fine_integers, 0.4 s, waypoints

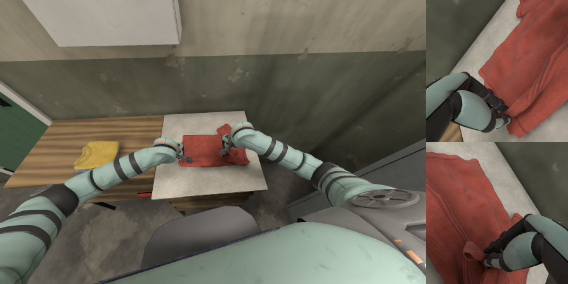R 412 -170 61, -16 -2 -99, 98 13 -16, 0, tips 12 32 106, 19 41 105, 3 41 105. L 435 40 42, -10 3 -99, -96 25 10, 0, tips 13 -31 105, 19 -41 105, 3 -39 105. Base. Head -14 52. Camera 91 -19 623, 56 -15 -82, -24 -97 1
41234,-16983,6083,-19987,-22739,1759,0,1224,3186,10558,1906,4144,10532,348,4121,10536,43462,4005,4211,18829,-24371,-1300,0,1307,-3090,10508,1850,-4111,10517,254,-3860,10463,0,0,0,-2428,9077

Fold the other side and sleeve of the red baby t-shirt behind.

40282,-16816,5733,-19786,-22810,1993,0,1543,5681,9483,1553,2638,9862,407,3519,10184,42478,4274,3812,18724,-24250,-1584,0,1499,-5382,9544,1555,-2593,9748,408,-3248,10108,-3,-26,0,-2428,9066
